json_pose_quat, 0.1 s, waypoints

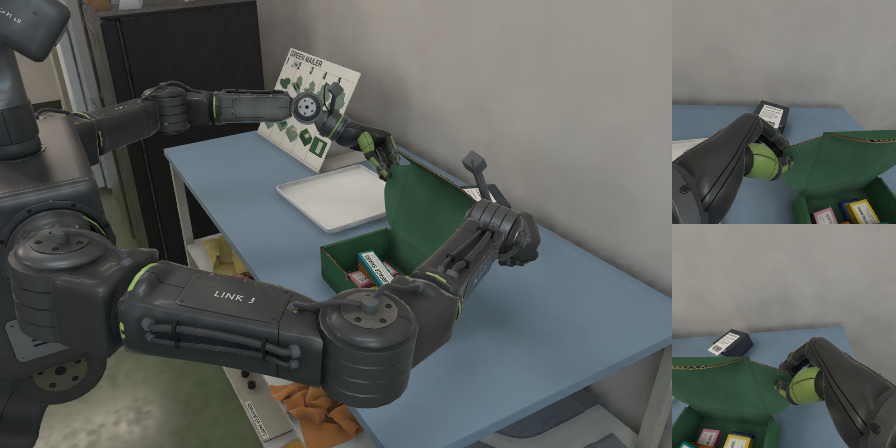R 674 -163 937, 11 73 -67, 99 -16 -1, 0, tips 16 39 124, 21 54 125, 4 53 125, -13 51 122, -28 51 109. L 679 158 938, 6 -74 -67, -100 -8 0, 0, tips 15 -40 124, 21 -55 126, 4 -54 125, -12 -49 122, -27 -51 109. Base. Camera 70 -802 1437, 39 79 -48, 89 -46 -3
{"right": {"position": [0.674, -0.163, 0.937], "rotation": [0.266, -0.698, -0.591, -0.305], "gripper": 0.000, "thumb": [0.016, 0.039, 0.124], "index": [0.021, 0.054, 0.125], "middle": [0.004, 0.053, 0.125], "ring": [-0.013, 0.051, 0.122], "little": [-0.028, 0.051, 0.109]}, "left": {"position": [0.679, 0.158, 0.938], "rotation": [0.278, 0.672, -0.619, 0.298], "gripper": 0.000, "thumb": [0.015, -0.040, 0.124], "index": [0.021, -0.055, 0.126], "middle": [0.004, -0.054, 0.125], "ring": [-0.012, -0.049, 0.122], "little": [-0.027, -0.051, 0.109]}, "base": [0.000, 0.000, 0.000]}

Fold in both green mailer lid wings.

{"right": {"position": [0.667, -0.159, 0.939], "rotation": [0.236, -0.744, -0.523, -0.343], "thumb": [0.016, 0.051, 0.121], "index": [0.021, 0.049, 0.123], "middle": [0.004, 0.050, 0.124], "ring": [-0.012, 0.048, 0.121], "little": [-0.028, 0.049, 0.109]}, "left": {"position": [0.670, 0.154, 0.942], "rotation": [0.248, 0.723, -0.552, 0.335], "thumb": [0.016, -0.049, 0.121], "index": [0.020, -0.048, 0.123], "middle": [0.005, -0.052, 0.124]}}
